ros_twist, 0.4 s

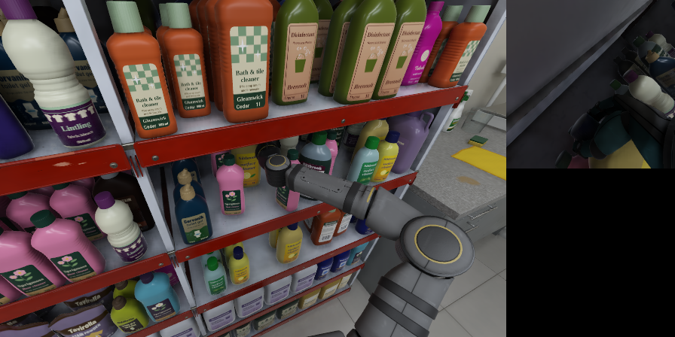R 638 71 1273, 72 69 7, 70 -71 -5, 31, tips 13 14 104, 20 57 105, 5 59 105. Base. Head -9 37. Camera 26 145 1572, 79 -13 -60, -16 -99 0

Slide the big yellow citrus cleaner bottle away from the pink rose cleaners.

twist: {linear: {x: 0.009, y: -0.003, z: 0.019}, angular: {x: 0.00, y: 0.01, z: -0.03}}
gripper: {position: 0.014}
thumb: {thumb_x: 0.000, thumb_y: 0.000, thumb_z: 0.000}
index: {index_x: 0.000, index_y: -0.003, index_z: 0.000}
middle: {middle_x: 0.001, middle_y: -0.004, middle_z: 0.000}
cmd_vel: {linear: {x: 0.000, y: 0.000}, angular: {z: 0.000}}
head: {pan: 0.00, tilt: 0.00}
